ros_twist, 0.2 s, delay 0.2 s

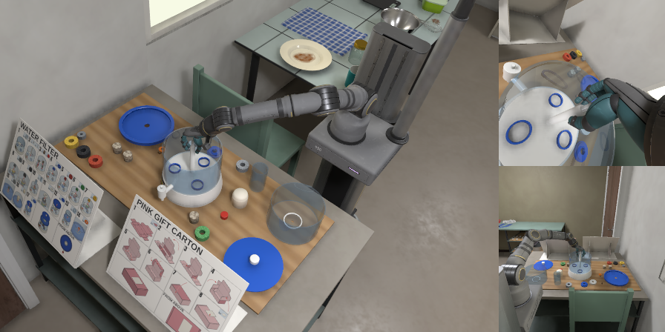R 546 -342 197, 0 1 -100, 14 -99 -1, 25, tips 12 20 104, 21 58 106, 6 58 105. Base. Camera 1314 358 1317, -57 -34 -75, -62 78 11

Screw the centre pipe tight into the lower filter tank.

twist: {linear: {x: 0.000, y: 0.002, z: 0.002}, angular: {x: 0.03, y: -0.02, z: 1.81}}
gripper: {position: 0.025}
thumb: {thumb_x: 0.000, thumb_y: 0.000, thumb_z: 0.000}
index: {index_x: 0.000, index_y: 0.000, index_z: 0.000}
middle: {middle_x: 0.000, middle_y: 0.000, middle_z: 0.000}
cmd_vel: {linear: {x: 0.000, y: 0.000}, angular: {z: 0.00}}
